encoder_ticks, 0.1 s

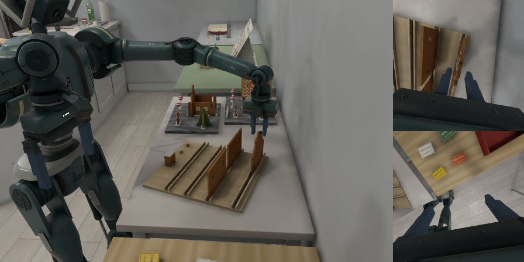R joints 122 69 -100 104 -74 107 -144, 401 -359 385, 0 0 -100, 0 -100 0, 110. L joints 89 27 -107 39 -77 79 99, 627 311 160, -1 0 -100, 100 -5 -1, 30. Torso joints 480. Base. Camera 842 -761 722, -35 82 -46, 93 38 -4
3440,2837,912,3233,1209,3265,412,110,3060,2351,834,2497,1170,2944,3172,30,480,0,0,2048

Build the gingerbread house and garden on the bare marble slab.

3440,2837,912,3233,1209,3265,412,110,3039,2343,835,2481,1168,2926,3166,30,480,0,0,2048
